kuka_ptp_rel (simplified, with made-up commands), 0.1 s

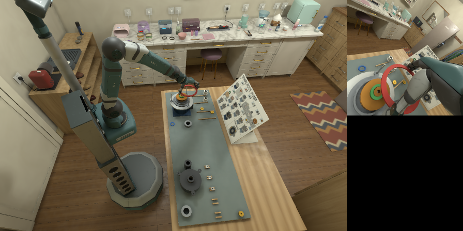R joints 6 11 122 8 -1, 562 -40 1109, 3 -1 -100, 99 -10 3, 96, tips 16 -20 119, 21 113 121, 4 113 122. Torso joints 720. Base. Camera 6 -718 1921, 34 53 -78, 84 -54 0

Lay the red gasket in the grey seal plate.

PTP_REL {A1 -1.36, A2 -0.87, A3 1.89, A4 -0.84, A5 0.03}
